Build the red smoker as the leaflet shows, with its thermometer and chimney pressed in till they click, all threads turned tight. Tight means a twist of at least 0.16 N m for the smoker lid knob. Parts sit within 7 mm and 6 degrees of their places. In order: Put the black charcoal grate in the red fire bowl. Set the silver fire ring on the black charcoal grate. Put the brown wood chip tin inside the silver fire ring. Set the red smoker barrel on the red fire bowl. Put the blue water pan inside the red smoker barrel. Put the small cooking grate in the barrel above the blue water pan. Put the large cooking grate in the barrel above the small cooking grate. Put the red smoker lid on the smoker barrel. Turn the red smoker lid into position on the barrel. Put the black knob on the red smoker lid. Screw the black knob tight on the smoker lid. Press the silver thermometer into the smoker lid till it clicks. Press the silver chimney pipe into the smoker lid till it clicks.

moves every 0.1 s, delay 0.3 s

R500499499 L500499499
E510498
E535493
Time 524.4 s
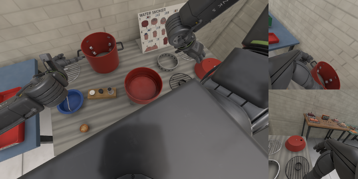C566 R562594339509592538597500476081t513490603i518589604m503590605r489590602l476588586e572494312 L435586326536537585593478470081t513510603i518411604m503411605r489410602l476412586e384574236 E470565

E567486
E592481
E598480
E583484
E553490
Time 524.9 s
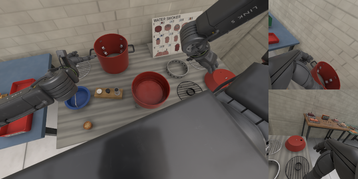C564 R578595326516592536592500460081t513490603i518589604m503590605r489590602l476588586e584494298 L452586335550537578586478454081t513510603i518411604m503411605r489410602l476412586e386575255 E480563

hold
hold
hold
hold
hold
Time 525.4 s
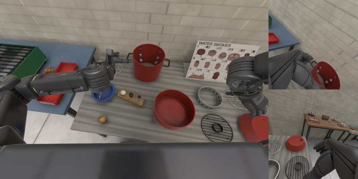C560 R605596293527592528572500431081t513490603i518589604m503590605r489590602l476588586e601495265 L489587344574537556566478428081t513510603i518411604m503411605r489410602l476412586e399576292 E500559

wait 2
Rr500498500
Ri501500500m501500500r500479500l501492504
Ri502500500r501454487l503466504
Rm502500500r502451465l506448486
Rr502469455l505458464
Rr501491470l503480464
Rr500499487l500497478
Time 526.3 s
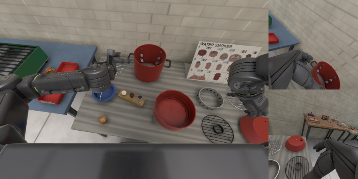C560 R605596292527592528572500431081t513490603i519589604m504590605r490553596l478564592e601495264 L490587344574537556565478427081t513510603i518411604m503411605r489410602l476412586e400576292 E500559

hold
R499500498l500501497
R497503497501502502500r500500499
R491509495501506508500
R482518493502513516500e513511498
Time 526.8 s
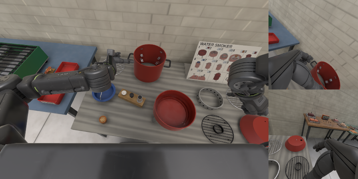C560 R605596292527592528572500431081t513489603i520589604m505590605r491534557l482532551e601495264 L490587344574537556565478427081t513510603i518411604m503411605r489410602l476412586e400576292 E500559

R470527492504520525500e520519495
R455534492505529533500e526526494
R440535496506537542500e533535489
R426530505507547549500e537543486
R417520518507556555500e540552481
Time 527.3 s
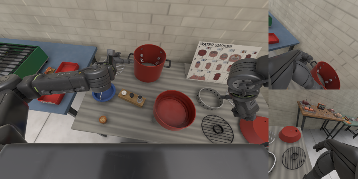C560 R598603290513595528558515420081t513489603i520589604m505590605r491534556l482533551e605499263 L490588344574537556565478427081t513510603i518411604m503411605r489410602l476412586e400576292 E500559

R415506535506565559500e540562477
R423491553503574562500e538571472
R442478570498582563500e533579469
R471473582491588564500e527587464
R504478586483592563500e518592463
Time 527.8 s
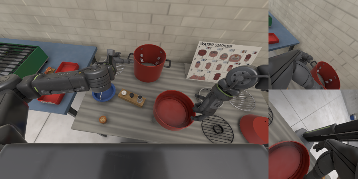C560 R565612297472585545467535412081t513489603i520589604m506590605r491534556l482533551e619516258 L490587344574537556565478427081t513510603i518411604m503411605r489410602l476412586e400576292 E500559

R535494580474593563500e508594461
R557516565467590561500
R570535546464583555500e488589462
R571546526464572544500e481580466
R564548508465559532500e476570471
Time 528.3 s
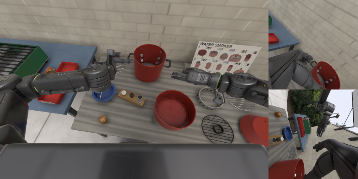C560 R563605334481573565417452529081t513489603i520589604m506590605r491534556l482533551e629557242 L489587344574538556565478427081t513510603i518411604m503411605r489410602l476412586e400576292 E500559

R549546492465544524500e474561477
R531541481465529519500e473553482
R514534473467516518500e473546486
R500527470471506518500e475538490
R490518470477499518500e478531492
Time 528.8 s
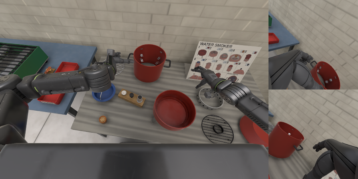C560 R587623339485591539492459591081t513489603i520589604m506590605r491534556l482533551e622580232 L489587344574538556565478427081t513510603i518411604m503411605r489410602l476412586e400576292 E500559

R487511474483496516500e482523495
R487506479488495513500e486517497
R490502486492496509500e491511499
R494500492
hold
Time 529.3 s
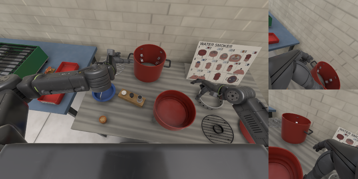C560 R586633327463593506503495600081t513489603i520589604m506590605r491534556l482533551e613596227 L490587344574537556565478427081t513510603i518411604m503411605r489410602l476412586e400576292 E500559

hold
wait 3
R499499498
hold
hold
R499499499
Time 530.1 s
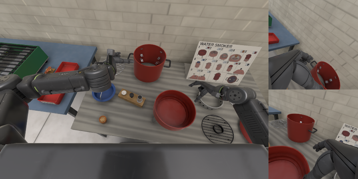C560 R584633324458591500501500600081t513489603i520589604m506590605r491534556l482533551e610599226 L490587344574537556565478427081t513510603i518411604m503411605r489410602l476412586e400576292 E500559

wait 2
B499498499
B495490496
B489478490
B482466485
B476456481
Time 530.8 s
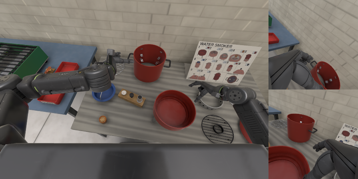C560 R584633323458591500501500600081t513489603i520589604m506590605r491534556l482533551e612599225 L490587344574537556565478427081t513510603i518411604m503411605r489410602l476412586e402576292 E500559

B473450478
B472448477
B473449478
B475454480
B480462483
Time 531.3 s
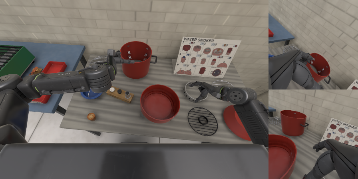C560 R584633323458591500501500600081t513489603i520589604m506590605r491534556l482533551e613598223 L490587344574537556565479427081t513510603i518411604m503411605r489410602l476412586e403576292 E500559

B486473487
B492485493
L495501501
hold
hold
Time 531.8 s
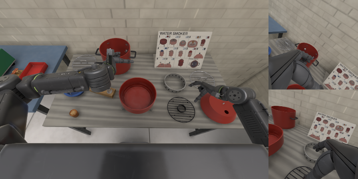C560 R583633324457590500501500600081t513489603i520589604m506590605r491534556l482533551e609599227 L489587345574538556565479427081t513510603i518411604m503411605r489410602l476412586e398576293 E500559

hold
hold
hold
hold
hold
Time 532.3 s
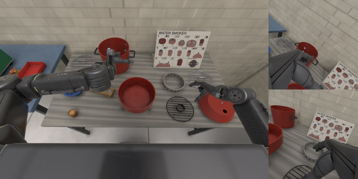C560 R584633324458591500501500600081t513489603i520589604m506590605r491534556l482533551e611599226 L490588344574537556565478427081t513510603i518411604m503411605r489410602l476412586e401576292 E500559

hold
hold
hold
R500507498t500503501i500497501m500497500
R500517498t500505502i500495502l500500499
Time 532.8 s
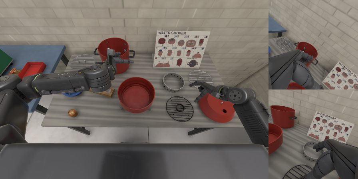C560 R584633324458591500501500600081t513489603i520589604m506590605r491534556l482533551e610599226 L490587344574537556565478427081t513510603i518411604m503411605r489410602l476412586e400576292 E500559

R500532498t500518504i500489503m500491501r500500498l500500498
R500544497t500503501i500498500m500498500r500500499l501500500
R500555497t500497499i500502499
R500560496r500500501l500500501
R500560496
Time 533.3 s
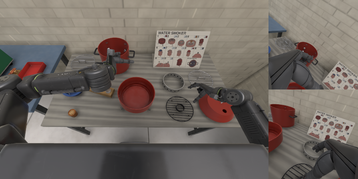C560 R584638323458591500501500600076t513496605i520583606m505585606r491534555l482533550e609600226 L490587344574537556565478427081t513510603i518411604m503411605r489410602l476412586e400576292 E500559

R500555496
R501544497
R501532497
R500518498
hold
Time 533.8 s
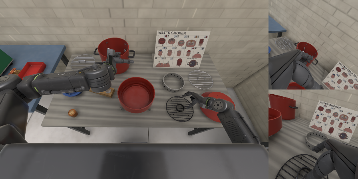C560 R584664322457590500500500600078t513493604i519582607m505585605r491534556l482533550e601608227 L490587344574538556565478427081t513510603i518411604m503411605r489410602l476412586e400576292 E500559

hold
hold
hold
R500506500
R500513500
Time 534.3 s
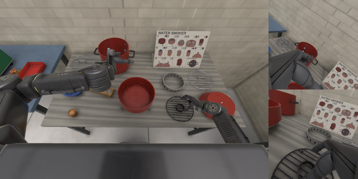C560 R585670322458591500501500600078t513493604i519582607m506585605r491534556l482533550e600609228 L490587344574537556565478427081t513510603i518411604m503411605r489410602l476412586e400576292 E500559

R499521500
R499524499
R499524499
R500521499
R500517499
R500513499
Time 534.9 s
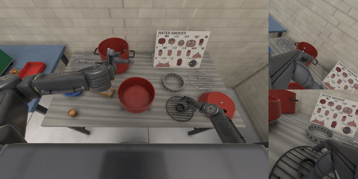C560 R584676322458591500501500600078t513493604i519582607m505585605r491534556l482533550e597611230 L490587344574537556565478427081t513510603i518411604m503411605r489410602l476412586e400576292 E500559

R499508499
hold
hold
hold
Rt500504500i500503499m500497500
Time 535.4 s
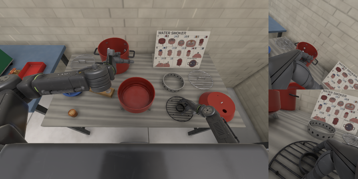C560 R584684322458591500501500600078t513493604i519582607m505585605r491534556l482533550e595613232 L490587344574537556565478427081t513510603i518411604m503411605r489410602l476412586e400576292 E500559

Rt500506500i500501499m500495500
Rt500506500i500501499m500495500
Rt500505500i501502499m500495500
Rt500506500i501503498m500495500
Rt500506500i501503498m500495500
Rt500506500i500508498m500495500
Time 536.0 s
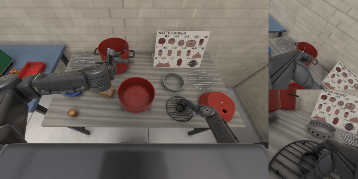C560 R584684322458591500501500600067t513500604i519579607m505580605r491534556l482533550e594613232 L490587344574537556565478427081t513510603i518411604m503411605r489410602l476412586e400576292 E500559

Rt500501500m500499500
Rt500509500i500502499m500495499r500500499l501500499
Rt501518499i500494501m500491499r500500497l501500498
Rt501524497i499490502m500488498
R500499500500501500500t501522498m499486499l501500498
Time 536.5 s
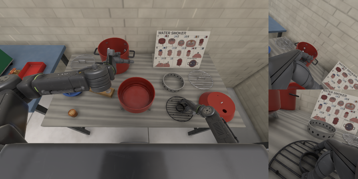C560 R584684322458591500501500600064t513504604i520585606m505576605r491534555l482533550e594613232 L490587344574537556565478427081t513510603i518411604m503411605r489410602l476412586e400576292 E500559

Rt501521497i500493501m499482498r500500498l501500498
Rt501520497i500495500m499479497r500500498
Rt501520497i500495500r500500498l500500498
Rt501521497r500500498l500500498
hold
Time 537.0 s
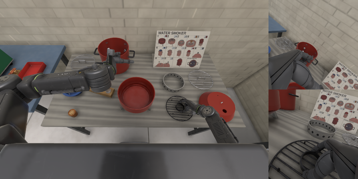C560 R584684322458591501501500600056t513509605i519576607m505579605r492534552l483533547e594613232 L490587344574537556565478427081t513510603i518411604m503411605r489410602l476412586e400576292 E500559

Ri500497500r500500498l500500498
hold
R500496499
R500490499r500501499l500501499
R500481499
R499470499t501522496i500492500m500486498r500501499
R499458499
R499445499
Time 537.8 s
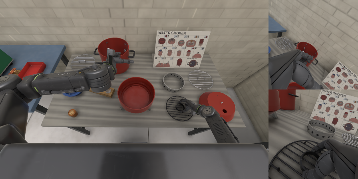C560 R584683322458591501502500600053t513510605i519576607m505575605r492534549l482533544e595613232 L490587344574537556565478427081t513510603i518411604m503411605r489410602l476412586e400576292 E500559

R499437499
R497432500
R488434501e514486494
R473440504
R458451506500499500500
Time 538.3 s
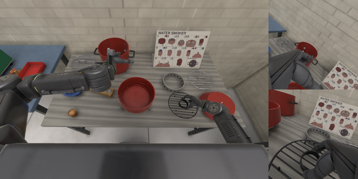C560 R585666322458591501502500600052t513510605i520575607m504575605r492535548l482534543e601607226 L490587344574537556565478427081t513510603i518411604m503411605r489410602l476412586e400576292 E500559

R446463508
R438474509500499501500
R433483509
R431489510501499501500
R431493510
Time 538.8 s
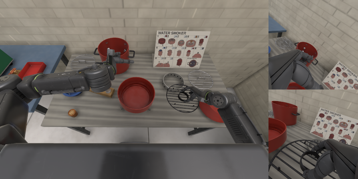C560 R573643324459591500501500600052t513510605i520575607m504575605r492535548l482534543e604605227 L490587344574537556565478427081t513510603i518411604m503411605r489410602l476412586e400576292 E500559

R431495510
R431497510500499500500
R431497509
R431498510
R433498509501499501500
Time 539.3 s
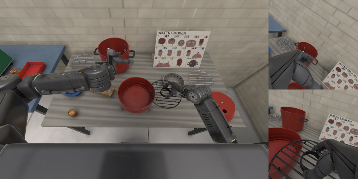C560 R542639329458591500500500600052t513510605i520575607m504575605r492535548l482534543e588618239 L490587344574537556565478427081t513510603i518411604m503411605r489410602l476412586e400576292 E500559

R435498509
R444497507e466505524
R457497506e478501522
R473498503500499500500
R487499501
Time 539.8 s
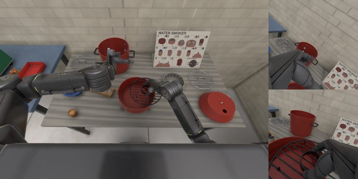C560 R514639333458591500499500600052t513510605i520575607m504575605r492535548l482534543e569623250 L490587344574537556565478427081t513510603i518411604m503411605r489410602l476412586e400576292 E500559

hold
Ri498492500m501486498r500501499l500501500
hold
hold
hold
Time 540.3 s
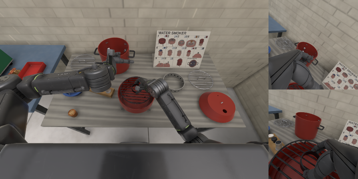C560 R504638335458591499498500600052t513510605i520575607m504575605r492535548l482534543e566623254 L490587344574537556565478427081t513510603i518411604m503411605r489410602l476412586e400576292 E500559

hold
R502499499
hold
hold
hold
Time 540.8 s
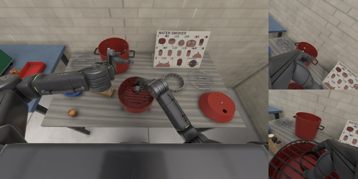C560 R504638335458591499498500600052t513510605i519575606m505575605r492536547l482535543e566623254 L490587344574537556565478427081t513510603i518411604m503411605r489410602l476412586e400576292 E500559

R500505499501498499500
R500512499502497498500
R500524499502497498500
R501533499
R501540499
R501540499
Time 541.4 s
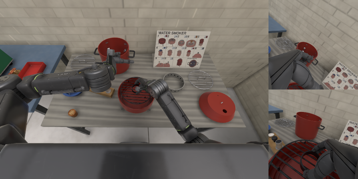C560 R504640335459591499497499600052t513510605i519575606m505575605r492536547l482535543e566623253 L490587344574537556565478427081t513510603i518411604m503411605r489410602l476412586e400576292 E500559

R501533498
R501525498
R500517498
R500512499
R500510499
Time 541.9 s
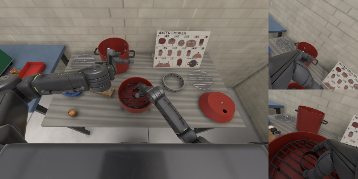C560 R504656335460592499495499600052t513510605i519575606m505575605r492536547l482535543e566624250 L490587344574537556565478427081t513510603i518411604m503411605r489410602l476412586e400576292 E500559

R501508499
R501505499
hold
hold
hold
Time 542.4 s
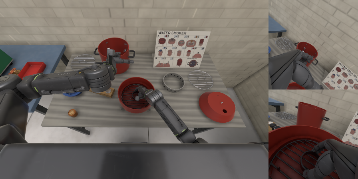C560 R505663335460592499495499600052t513510605i519575606m505575605r492536547l482535543e566624249 L490587344574537556565478427081t513510603i518411604m503411605r489410602l476412586e400576292 E500559

R500501499t501511498i500496500m500493499
Rt499500500i500501500m500499500
Rt500499500m500501500
Rt500499500i500502500m500502500
Rt500499500i500502500m500503500
Rt500498500i500503500m500504500
Rt500491500i500506500m500507501r500500502l500500501
Ri500506500m500507501r500499503l501498504
Rm500508501r500499506l500499503
Ri501499499m500508500r500499505
